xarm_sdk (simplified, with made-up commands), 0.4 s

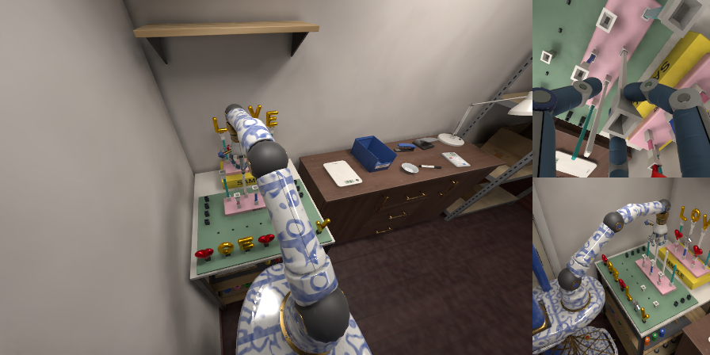R 643 90 264, -3 0 -100, 100 0 -3, 24, tips 0 -31 146, 15 3 141, -14 3 141. Base. Head -14 45. Camera 18 131 813, 69 -17 -71, -24 -97 0
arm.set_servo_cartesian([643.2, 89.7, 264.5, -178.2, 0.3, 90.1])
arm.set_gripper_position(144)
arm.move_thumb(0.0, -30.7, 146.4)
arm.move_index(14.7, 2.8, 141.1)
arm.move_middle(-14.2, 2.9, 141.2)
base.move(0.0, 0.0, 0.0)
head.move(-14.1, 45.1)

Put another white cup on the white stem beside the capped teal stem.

arm.set_servo_cartesian([643.3, 89.8, 263.1, -178.0, 0.3, 90.0])
arm.set_gripper_position(158)
arm.move_thumb(0.0, -32.7, 146.4)
arm.move_index(16.1, 3.7, 140.9)
arm.move_middle(-15.6, 3.8, 141.0)
